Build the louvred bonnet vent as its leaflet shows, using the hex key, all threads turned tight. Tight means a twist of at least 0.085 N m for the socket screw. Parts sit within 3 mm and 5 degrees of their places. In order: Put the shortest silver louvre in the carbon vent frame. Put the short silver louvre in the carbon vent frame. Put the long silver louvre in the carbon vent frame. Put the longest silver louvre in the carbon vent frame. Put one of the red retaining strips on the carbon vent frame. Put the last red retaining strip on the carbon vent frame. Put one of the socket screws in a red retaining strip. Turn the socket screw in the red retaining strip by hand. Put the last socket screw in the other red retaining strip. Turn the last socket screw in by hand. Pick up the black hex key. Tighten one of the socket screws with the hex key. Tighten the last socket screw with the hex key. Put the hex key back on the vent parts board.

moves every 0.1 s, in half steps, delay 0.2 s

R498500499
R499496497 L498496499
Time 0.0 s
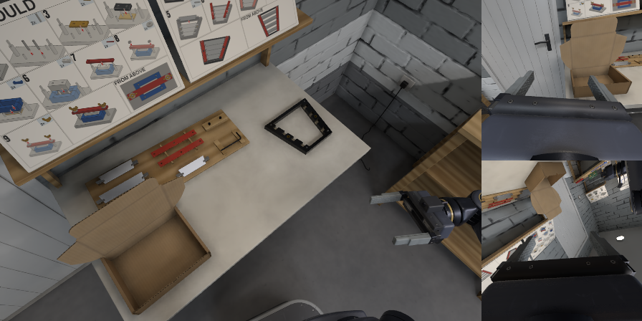C561 R592664302401507489508462408110e654645232 L460681221435507575575522563110e553644221

R501488498e500488500 L498488499e500488500
R501476498e500476500 L499478497e498474499
R498466499e499464502 L501466498e498462499
R498456499e500460500 L501458498e502460501
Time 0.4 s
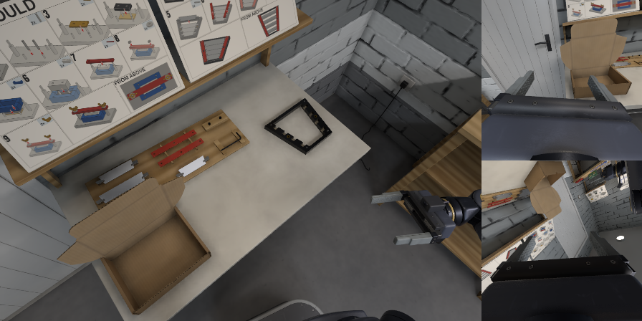C561 R592661302401507489508462408110e654643231 L460678221435507575575522563110e553642221

R498446499e501458498 L498446499e506460502
R499448497e501458498 L498448499e504460501
R499450497e501458498 L498452499e502458501
R500458500e500458500 L499460497e500456500
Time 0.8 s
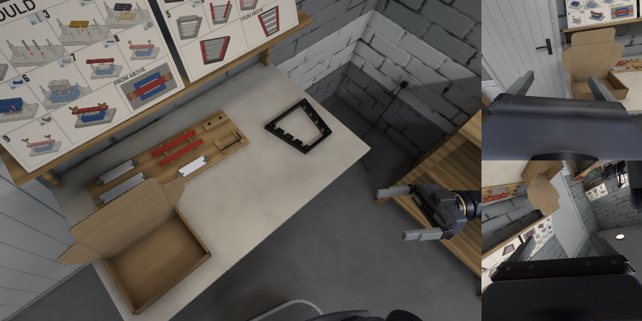C561 R592650302401507489508462408110e654634231 L460667221435507575575522563110e554634221

R500458500e500458500 L499458497e500458500
R499462497e500460500 L500462500e500458500
R499456497e500458500 L500458500e500458500
R498456499e500458500 L498458499e500458500
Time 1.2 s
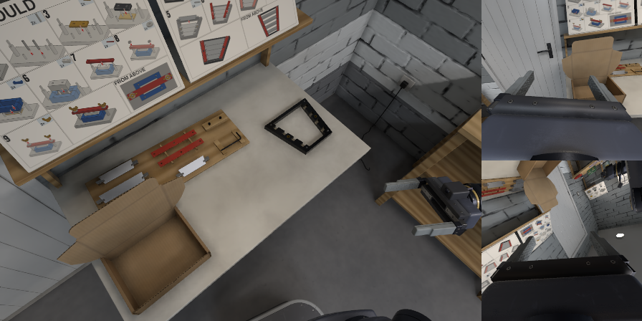C561 R592641302401507489508462408110e654625231 L460658221435507575575522563110e554625221

R498458499e500458500 L499458497e500458500
R499460497e500460500 L499460497e500458500
R499458497e500458500 L501458498e500458500
R498458499e500458500 L498458499e500458500
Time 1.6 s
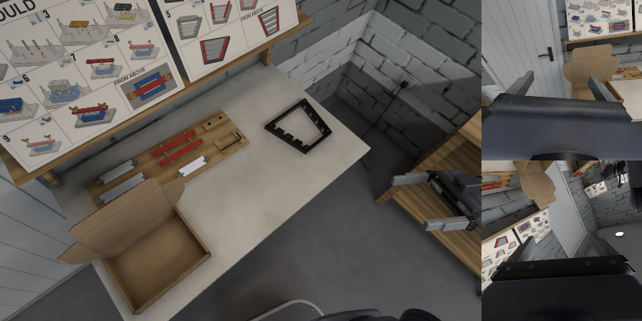C561 R592633302401507489508462408110e654617231 L460650220434507575575522563110e554616221

R500458500e499458502 L498460499e500458500
R500458500e500458500 L498460499e500458500
R499456497e500458500 L501456498e500458500
R499458497e500458500 L501458498e500456500
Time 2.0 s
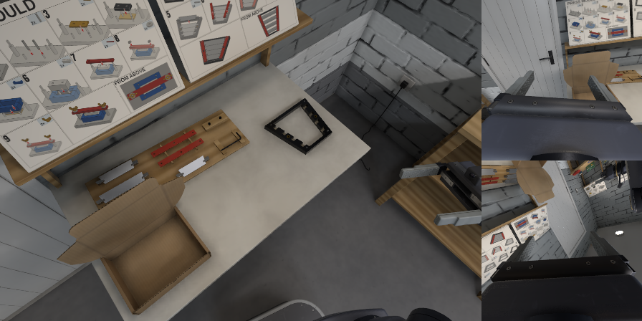C561 R592624302401507489508462408110e654608231 L460641221434507575575522563110e554607221

R499460497e500456500 L499460497e498456499
R498466499e497456501 L498468499e495454496
R498474499e497462503 L498474499e495460496
R498486499e499480502 Le496478499
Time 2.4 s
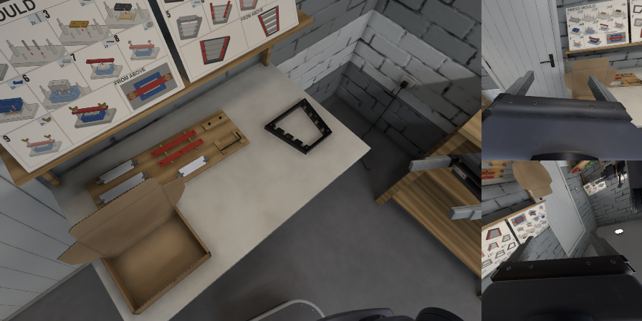C561 R592615302401507489508462408110e654599231 L460632221435507575575522563110e554598221

hold
hold
R501496498
hold
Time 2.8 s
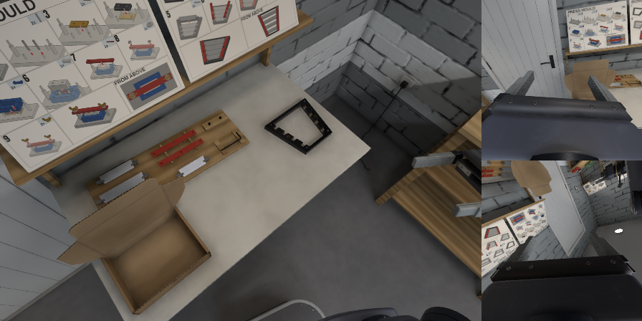C561 R592615302401507489508462408110e654596232 L460632221435507575575522563110e553595221

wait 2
R496500501503500499500
R494504504507500498500
R491508508511500497500
R488512511516500495500 L498498499
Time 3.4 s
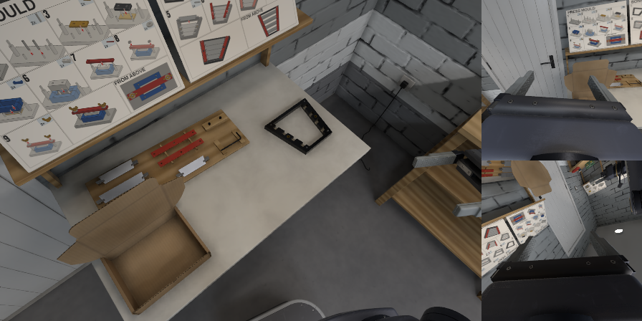C561 R592615302401508489507464407110e653596232 L460632221435507575575522563110e553595221

R486516512523500495500e488492511
R484520516527500494500e485490514
R483524520530500491500e484492516
R480528523533498490500e483492520
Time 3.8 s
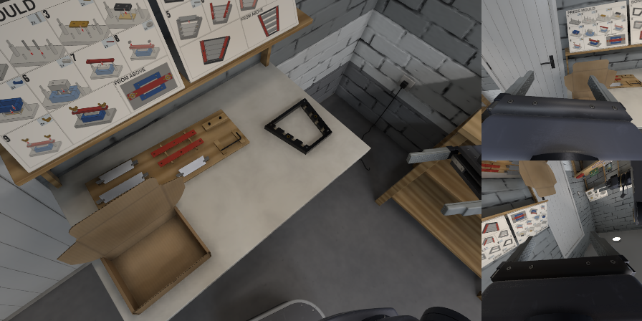C561 R589618305401513491506478403110e651595234 L460631221435507575575522563110e553595221

R477534524538496487500e482492524
R477538526544494487500e481490525
R478542529547492486500
R477546531549490486500
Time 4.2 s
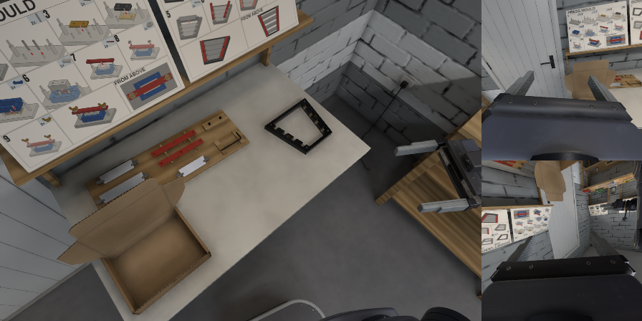C561 R585625311403523493508505401110e648593239 L460631221435507575575522563110e553595221

R477550531551488485500
R477554531556484484500
R477556532558480483500
R479560533559478481500
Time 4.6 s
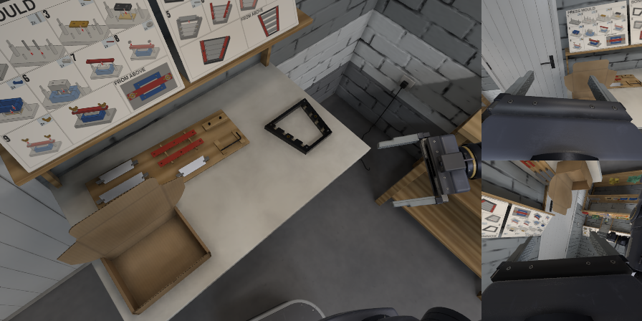C561 R580636317406535495520540411110e643591246 L460631221435507575575522563110e553595221

R481564532561474482500
R482566530562470484500e479502544
R484568530560468484500
R486568529560466484500
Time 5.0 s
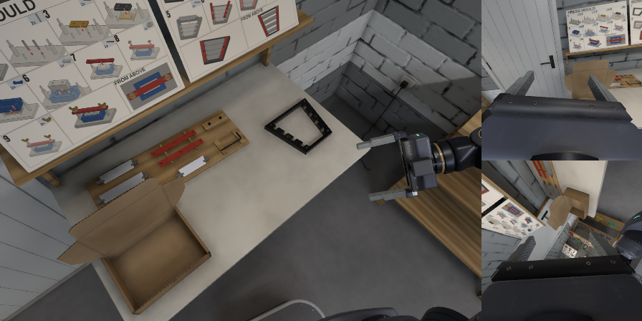C561 R576650324412548496541570442110e638591256 L459631221435507575575522563110e553595221

R485570527562460482500
R486568523557460485500
R489570522557458487500e489512547
R489570522557454487500e493516548
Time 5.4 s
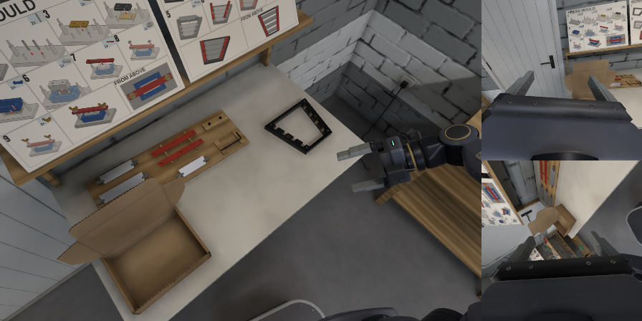C561 R573663330419558496558580483110e633592265 L459631221435507575575522563110e553595221

R491566520554454488500
R491566516554452490500
R491564514551454491500
R492562512547454490500
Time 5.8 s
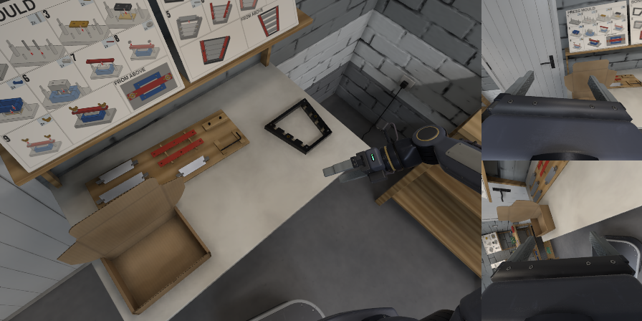C561 R570680335426567495559569541110e631596276 L459631221435507575575522563110e553595221

R492558510545454491500
R491556508544454495500
R492552506541458497500
R494546504537460497500
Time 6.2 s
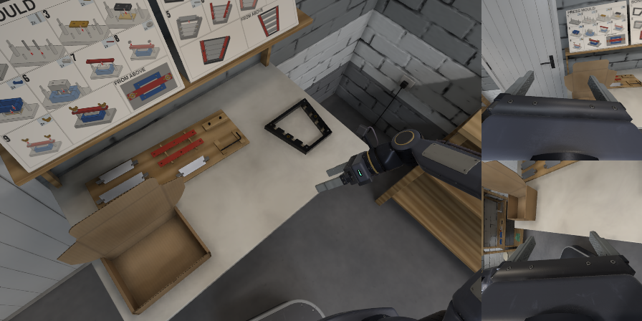C561 R569693338431572494541546578110e629601284 L459631221435507575575522563110e553595221

R494544504535462497500
R494540504532466498500
R493536502528466499500
R494530500523470499500
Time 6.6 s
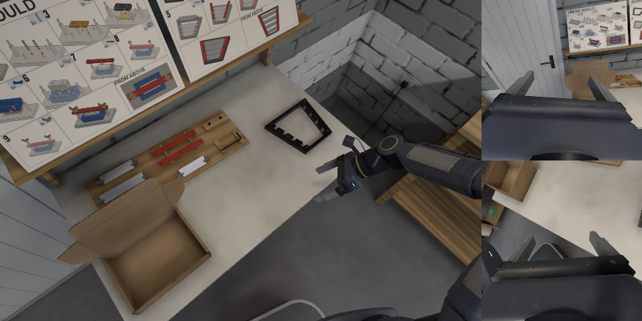C561 R567703339434575494517523596110e629605291 L459631221435507575575522563110e553595221

R494526500523474499500
R496524499519478500500
R496518499515482499500
R498514499513488500500
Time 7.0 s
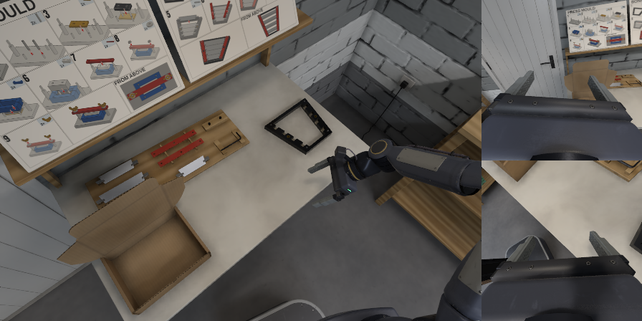C561 R566709340436576493497507600110e629608295 L459631221435507575575522563110e553595221

R497508497510490501500
R499504497
hold
R501500498
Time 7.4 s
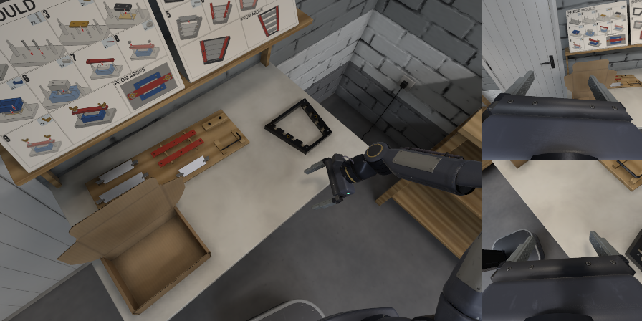C561 R565711340436576493490500599110e630610296 L459631221435507575575522563110e553595221

hold
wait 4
R499496496
hold
hold
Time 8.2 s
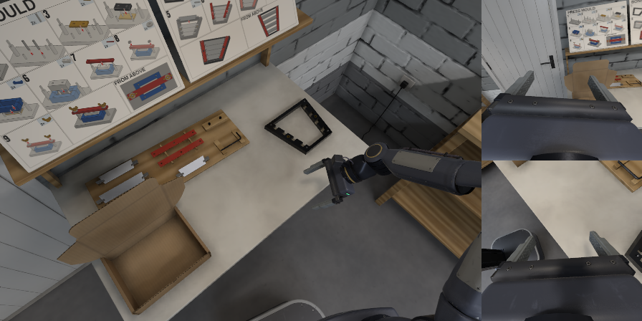C561 R565711340436576493490500600110e630610296 L459631221435507575575522563110e553595221

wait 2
L499502497
R501498498 L496504499501502498500
L494508500501504496500
L491512503503504497500e488488473
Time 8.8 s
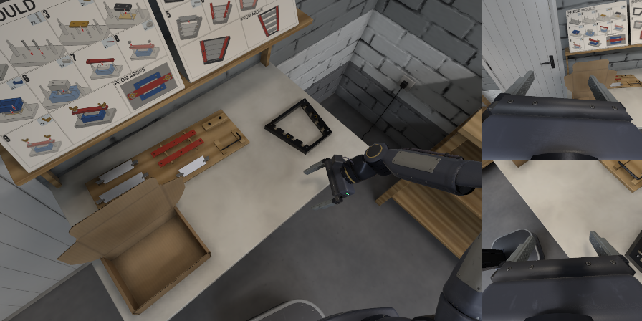C561 R565711340436576493490500600110e630610296 L459632221435507576575521563110e553595220

L487518506503506497500e485486463
L486522510502508494500e478484459
L483528513502510492500e471482455
L484532518502510492500e464482450
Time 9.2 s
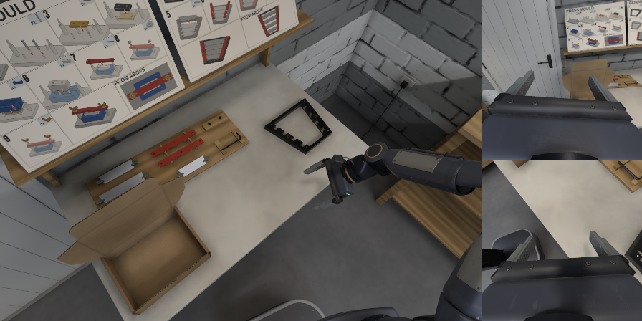C561 R566711340436576493490500600110e630610296 L457635222438508578578518560110e549592214

L484538524501512492500e456482448
L486542529501514490500e450484446
L490548539501518490500e440486445
L493554546500520487500e432490444
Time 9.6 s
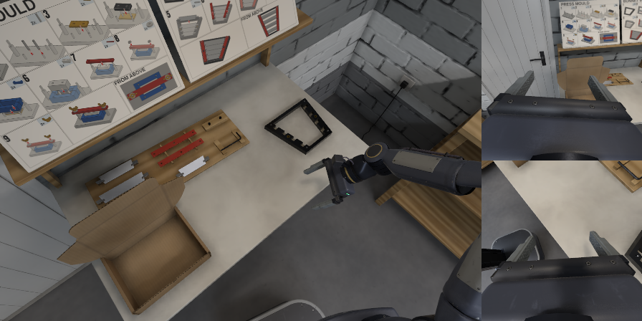C561 R565711340436576493490500600110e630610296 L454642228445510583584513553110e540588202

L499558554498522487500e423492446
L509560564500524487500e417498452
L520558576499528489500e409504456
L528550583501530490500e411508463
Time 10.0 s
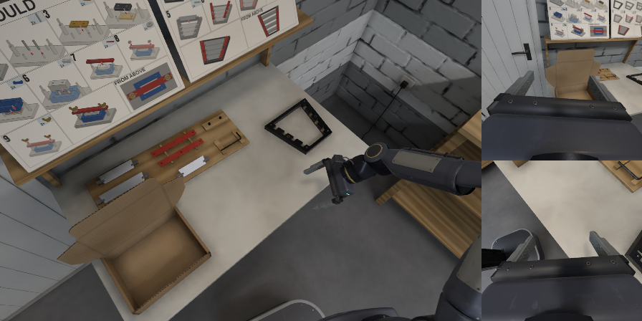C561 R565711340436576493490500600110e630610296 L452654239460515590592505540110e524586191

L532534582502528492500e420510474
L540524584502528492500e427514485
L547518587502528494500e432514497
L558520588502530494500e432516507
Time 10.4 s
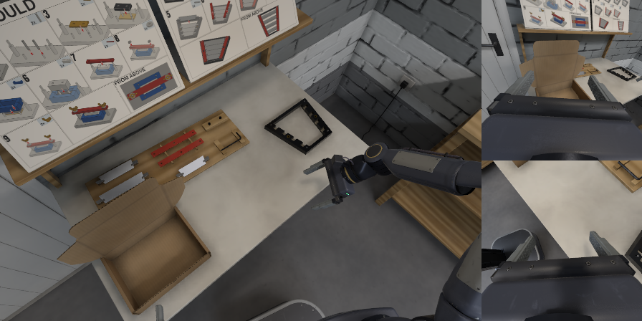C561 R565711340436576493490500600110e630610296 L459664259483515597598498517110e506588185

L565520586499530496500e435518519
L576520584499530496500e440516531
L589522582497530497500e445516541
L601524577496532499500e454516552
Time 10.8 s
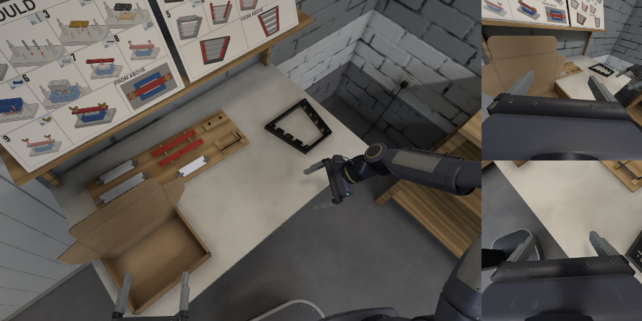C561 R565711340436576493490500600110e630610296 L473669278506516599600494495110e492592189

L611526572494534498500e461516561
L620528564492534499500e471516569
L624528553491534501500e483512572
L631530543492534506500e492512577
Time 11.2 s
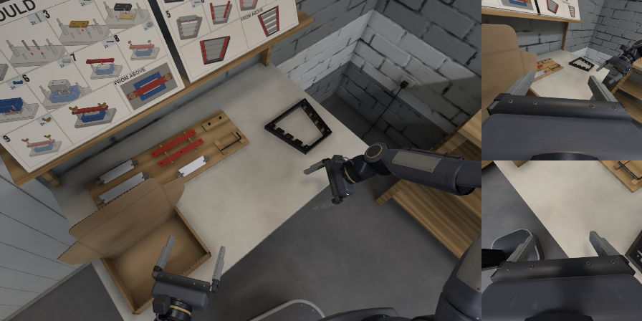C561 R565711340436576493490500600110e630610296 L495675294530520593595492471110e483595201

L632532533492534506500e502510577
L636532521491534508500e515510578
L634534510491534508500e524508575
L629534498491532510500e533506572
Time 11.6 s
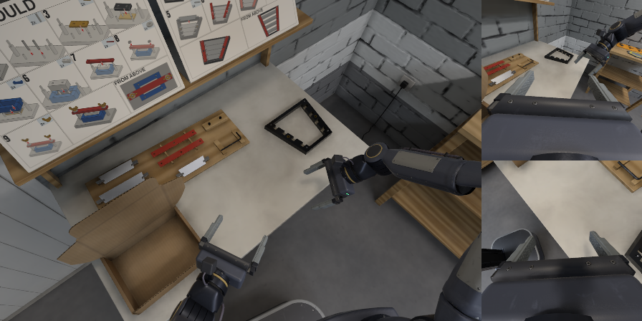C561 R565711340436576493490500600110e630610296 L520681302549526583587493452110e483598217

L623536490490532511500e540506565
L617534481492530512500e545504561
L607536474492528512500e548506553
L598534469494526513500e550504548
